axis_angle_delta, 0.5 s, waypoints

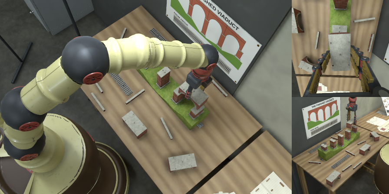R 645 -179 230, 0 0 -100, 100 7 0, 57. Base. Camera 223 -429 1298, 22 31 -93, 78 -63 -3

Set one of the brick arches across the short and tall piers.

position: -0.6 1.0 -0.7; rotation: -0.01 0.02 -1.00 5.1; gripper: 4.8
base: 0.0 0.0 0.0
